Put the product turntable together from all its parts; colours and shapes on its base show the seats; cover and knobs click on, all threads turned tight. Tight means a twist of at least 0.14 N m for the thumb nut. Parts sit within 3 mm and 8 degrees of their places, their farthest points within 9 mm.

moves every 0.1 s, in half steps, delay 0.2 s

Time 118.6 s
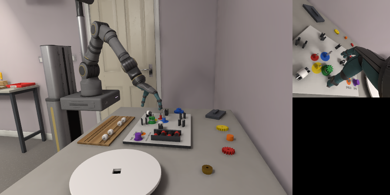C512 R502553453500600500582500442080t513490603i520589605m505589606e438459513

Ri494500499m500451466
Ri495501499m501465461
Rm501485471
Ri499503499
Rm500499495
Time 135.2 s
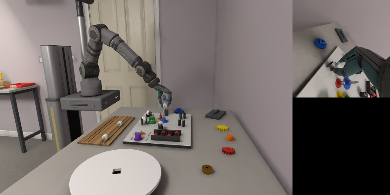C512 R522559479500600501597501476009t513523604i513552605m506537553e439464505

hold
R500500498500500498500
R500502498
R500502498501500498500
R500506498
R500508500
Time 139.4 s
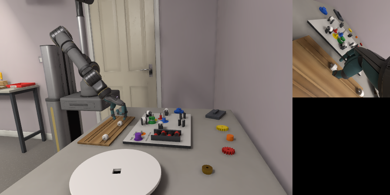C512 R464564451501600499597499476022t513515604i513563605m506536562e392467493

R502510501500500502500t500502500i500498500
R504522501t500504500i500495500
R504528501t500502500i500498500
R502524500t500503500i500497500
R502518501t501507499i501493499m500500499
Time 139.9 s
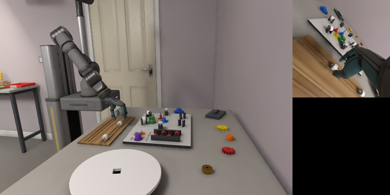C512 R465567451500600499597500476018t513518604i513561605m506536562e393469491

R502514500t500504500i500494500m500500501
Rt500504500i500495500
Rt500498500i500496500
Ri500495500
Rt500501500i500498500
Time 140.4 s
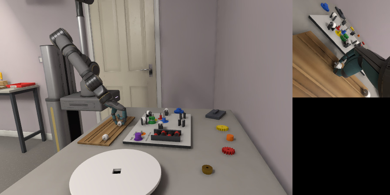C512 R465570451500600499597500476011t513522604i513555605m506536563e393470490

Rt500507499i500496499m500500499
Rt501512498i501493498m500500497
Rt501512497i502491497
Rt501512497i502489496m500500497
Rm500500497
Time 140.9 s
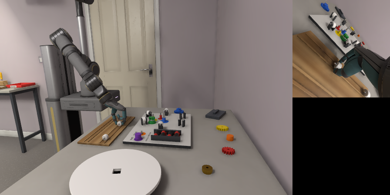C512 R465570451500600499597500476009t513523604i513553605m506536561e393470490

hold
R502500501m500500497
hold
hold
Ri501490497m500500497
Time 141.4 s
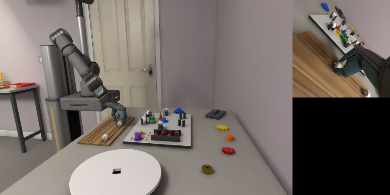C512 R465570451500600499597500476008t513523604i513552605m506536556e393470490

hold
hold
R502488500502502500500
R506472500m500501499
R526442504500510500500
R551420508500520502500
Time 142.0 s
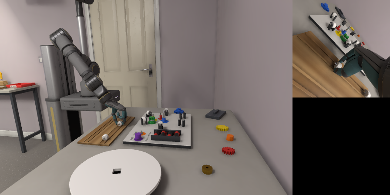C512 R465569451500600500597500475008t513523604i513552605m506536554e393469491

R586416514500534502500
R611428516500544502500
R617450516500546500500e621462563
R609472514498542499500e610482553
R598490515500538498500e604496544
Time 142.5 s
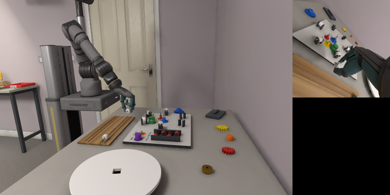C512 R481553454499600501589501454009t513523604i513552605m506537553e414456504

R597496515500536498500e607506548
R599498517500538500500e606516552
R601500516498540500500e604526553
R613504517498546500500
R630510517498552500500
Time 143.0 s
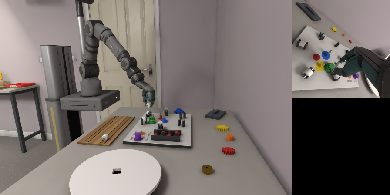C512 R504551457500600501570501429009t513523604i513552605m506537553e438458515

R639522519498554500500
R637532522498552500500
R608540519498542500500
R571542513500528500500
R532532506500514498500
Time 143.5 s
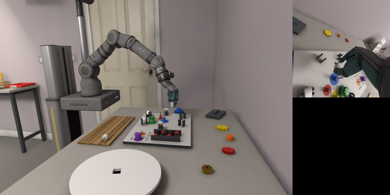C512 R534554461500600500537500407009t513523604i513552605m506537553e463478523

R513520503500506498500
hold
R500504500
hold
hold
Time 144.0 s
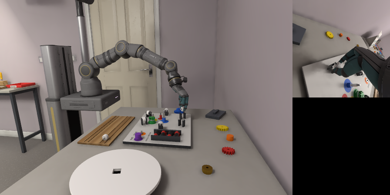C512 R541560462500600500528500404009t513523604i513552605m506537553e467485523

hold
hold
hold
R498498499
hold
hold
R498500499
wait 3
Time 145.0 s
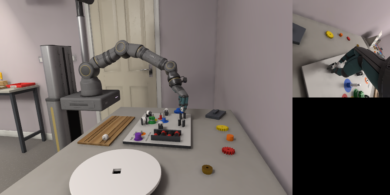C512 R540560462500600500528500404009t513523604i513552605m506537553e467485523

R500500498
R497500497
R497504497
R498508499
R500510498
R500512498
R500510498
R500512500
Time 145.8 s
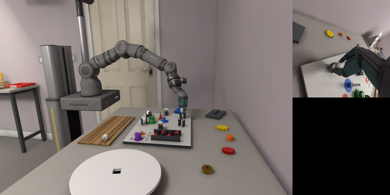C512 R540561462500600500528500404009t513523604i513552605m506537553e467486523

R500510500
R500510500
R500510500
R500510500
R500508498
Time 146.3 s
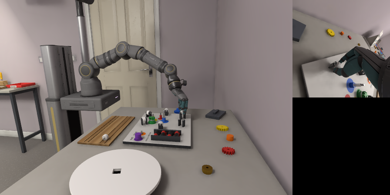C512 R540564462500600500528500404009t513523604i513552605m506537553e468487523

hold
Rt500512497
hold
hold
Rt500507498i501493498
R500498500t500502500i500498500
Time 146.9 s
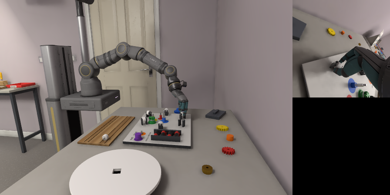C512 R540565462500600500528500404009t513523604i513553605m506537553e468488523

Rt500499500i500501500
Rt500499500i500501500
Rt500498500i500502500
R498496499t500498500i500502500
R498486499t500497500i500503500
R498472499500502500500i500504500m500499502
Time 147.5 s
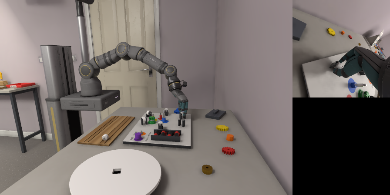C512 R540565462500600500528500404013t513521604i513555606m506537553e468487523

R488446503500508500500t500499500m500500505
R469426508500518500500i500503500m500499506
R430434515500536502500t500496500i500505500m500499506
R395460524502556501500m499500505
R368482531502570500500
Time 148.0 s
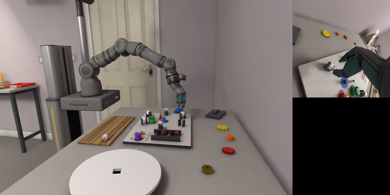C512 R534554463500600500518500402017t512518604i513560606m506536559e464479527

R356494534500576500500
R352498533500580502500m500500501
R352500533500580502500
R352500533500580502500
R352500533501580504500
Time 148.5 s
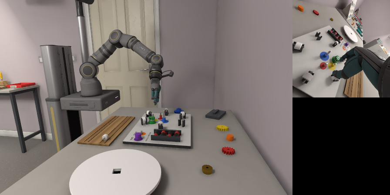C512 R502551470501600501460501408022t512515604i513564606m505536562e456467538

R352504533501580504500
R352508533500580502500e461470499
R350518535500580502500e463474493
R352526535500580502500
R352534533501580504500
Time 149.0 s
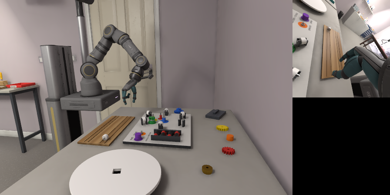C512 R468553478501600500413501450022t512515604i513564606m505536562e446459540

R353536532500580502500
R357534531500578502500
R369526530500572502500
R402518522500552502500
R440510515500532502500
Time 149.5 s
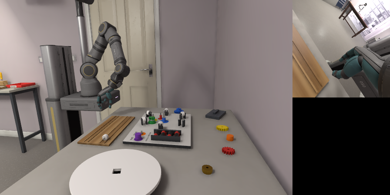C512 R435560486501600500401501510022t512515604i513564606m505536562e442456536

R475504506500514502500
hold
hold
R500498498500500500500
hold
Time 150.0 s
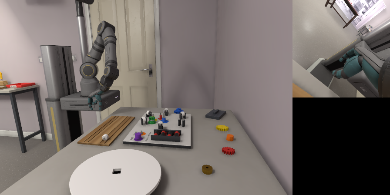C512 R427562488500600500403500524022t512515604i513564606m505536562e441456534

hold
R502500500 B500499500
B500493500
B500482500
B500469500
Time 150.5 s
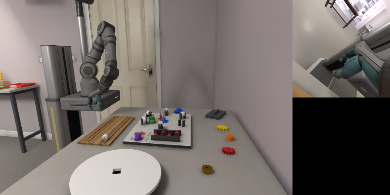C512 R427562488500600500403500525022t512515604i513564606m505536562e441456534

B500457500
B500447500
B500440500
B500436500
B500434499
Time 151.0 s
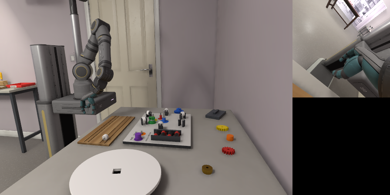C512 R421562465500600500403500524022t512515604i513564606m505536562e435456511

B500435499
B500440500
B500447500
B500456500
B500467500
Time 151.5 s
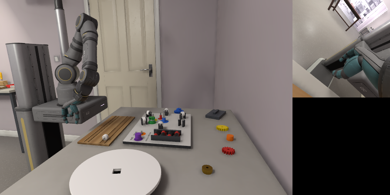C512 R413562433500600500403500525022t512515604i513564606m505536562e427456480

B500480500
B502493500
B510500500
B524501500
B539500500
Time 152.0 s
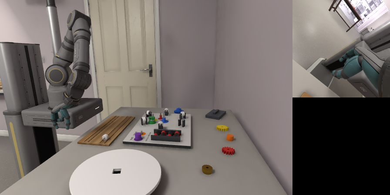C512 R411562424500600500403500525022t512515604i513564606m505536562e426456470

B551500500
B558500500
B560500499
B557500499
B550500500
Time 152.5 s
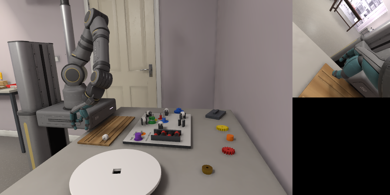C512 R437562417500600500403500525022t512515604i513564606m505536562e452456464

B539500500
B525500500
B510500500
hold
hold
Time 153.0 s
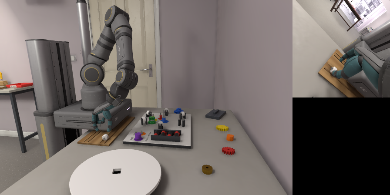C512 R455562413500600500403500525022t512515604i513564606m505536562e469456459

hold
hold
R504502501
R507504504
R510510508500498500500
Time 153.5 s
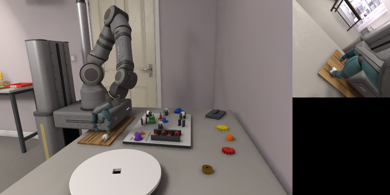C512 R454562413500600500403500525022t512515604i513564606m505536562e468456459

R508514508
R505512505
hold
hold
hold
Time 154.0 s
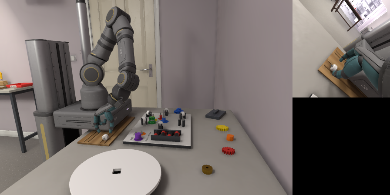C512 R456564415500600500403500524022t512515604i513564606m505536562e470457460

R500510500t500502500i500498500
R500520500t500504499i500495499
R500526500t500502500i500497500
R502524500t500502500i500497500
R500518500t501505499i501495499m500500499
R500514500t500503500i500496500m500501500
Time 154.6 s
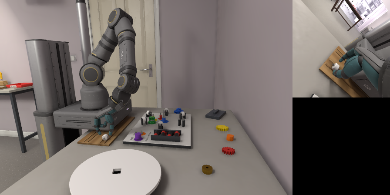C512 R455568415500600500403500524018t513518604i513560605m505536562e474460459

Rt500504500i500496500
Rm500500501
Rt500503500i500496500
Rt500503500i499500500
Rt500503500i500501500
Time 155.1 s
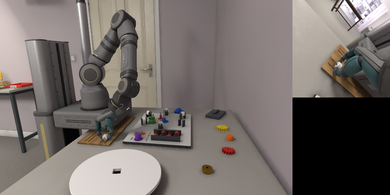C512 R455570415500600500403500524012t513522604i513556605m505537562e476461458

Rt500501500i500498499
Rt500503499i501492498m500500499
R501498498t500507498i501488497m500500497
R502486500t501509497
R506470500500498500500t501510498m500500497
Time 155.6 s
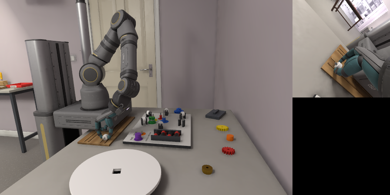C512 R455570415500600500403500524009t513523604i513554605m505536562e476461458

R529442509500488500500m500500497
R558424517498478500500
R597432527500462500500m500500497
R627456537500452502500
R646480542500446502500
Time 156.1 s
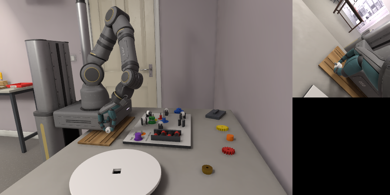C512 R462559417500600499401500515008t513524604i513553605m505537558e464454464

R649494545500444500500m500500498
R649500545500442500500
R649502545502442500500
R649504545502442500500m500501498
R649508543501444498500
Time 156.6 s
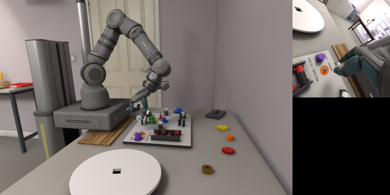C512 R495555426499600499404499471008t513524604i513553605m505537555e472460473

R646514542500444498500
R635518539500448498500
R604518530502460500500
R568518518502474500500
R532512506501486498500
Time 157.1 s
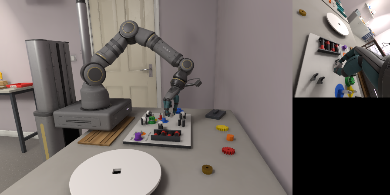C512 R528558437499600499425499434009t513524604i513553605m505538553e484471479

R513508501
hold
hold
hold
hold
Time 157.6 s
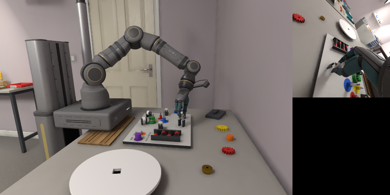C512 R535560438500600500431500427009t513524604i513553605m505538553e486474479

hold
R497500495
R497502495
R497506495
R500510498
R500512498
R500510498
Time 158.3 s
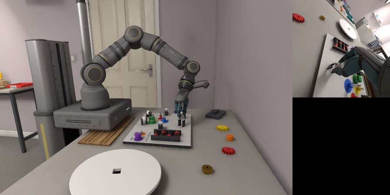C512 R534561438500600500431500427009t513524604i513553605m505538553e486474479

R500510498
R500510498
R500512500
R500510498t500510497
R500510498
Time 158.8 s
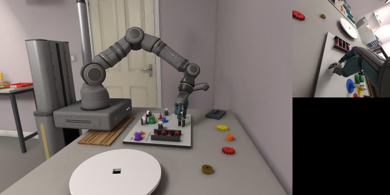C512 R534564438500600500431500427009t513524604i513553605m505538553e487475479

R500508498
hold
hold
hold
R500498498t500505499i501495499
Rt500501500i500500501
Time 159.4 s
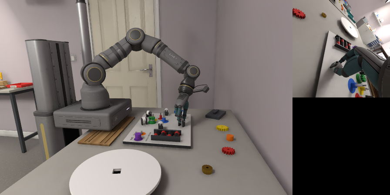C512 R534565438500600500431500427009t513524604i513553605m505538553e487476479

Rt500499500i500501500
R500498498t500498500i500501500
Rt500498500i500502499
R500496498t500497500i500503500
R500486498t500498500
R500474498i500502500m500499503
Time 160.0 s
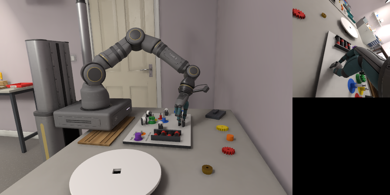C512 R534565438500600500431500427013t512521604i513555605m505538553e487476479

R500458498i500502500m500499506
R500452498t500498500i500503500m500499506
R500466500t500493500i500508500m500500505
R502488500t500487500i500513500m500500502
R501502498t500483500i500517500m500500503
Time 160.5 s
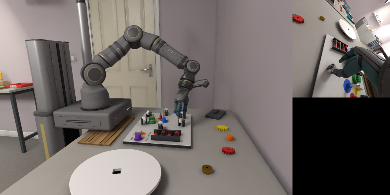C512 R534557438500600500431500427016t512519604i513560605m505536559e484472479

Rt500481500i500518500
Rt500481499i500518499
Ri500512498
hold
hold
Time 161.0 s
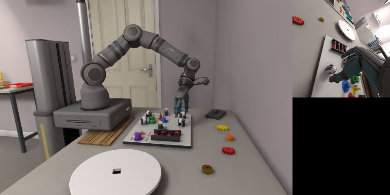C512 R534557438500600500431500427054t512494604i513585605m505536562e485472479

hold
Rt501499500
Ri501501500m500500501
Ri503501501m499501512
Ri505500501m499515532
Ri506499501m499535540
Rm501545530
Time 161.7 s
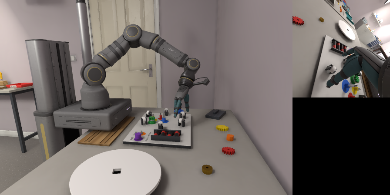C512 R534557438500600500431500427061t513489603i515590604m504537575e485472479

Ri503500500m501538513
Rm501525502
hold
Rt500501500i500499500m500502500
R505492503500496500500t500506501i500494500m500490500
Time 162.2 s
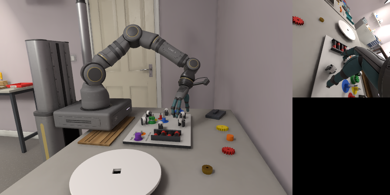C512 R534557438500600500431500427080t513489603i520587605m505587605e485472479

R510482508500490500500t500511501i500489500m500488500
R531480523500474500500t500515501m500488500
R553486540500452500500t499513500i500491499m500488500
R574494556500434500500t499512500i500489500m500488500
R586498565500422500500t500513500i500488500m500488500
